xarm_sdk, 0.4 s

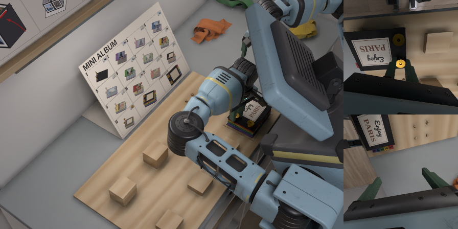R 431 -280 155, 0 -1 -100, 100 0 0, 110. L 400 -83 63, 2 1 -100, 30 95 2, 23. Base. Camera 15 845 1224, 37 -53 -76, -82 -58 0
right.set_servo_cartesian([431.1, -279.6, 154.5, -179.8, 0.8, 90.3])
right.set_gripper_position(850)
left.set_servo_cartesian([399.7, -83.3, 63.2, 179.1, 0.8, 162.4])
left.set_gripper_position(175)
base.move(0.0, 0.0, 0.0)

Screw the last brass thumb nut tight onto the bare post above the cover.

right.set_servo_cartesian([431.2, -279.9, 154.8, -179.8, 0.8, 90.3])
left.set_servo_cartesian([399.6, -84.8, 63.2, 179.1, 0.7, 162.8])
left.set_gripper_position(283)
base.move(-0.2, 0.0, 0.0)
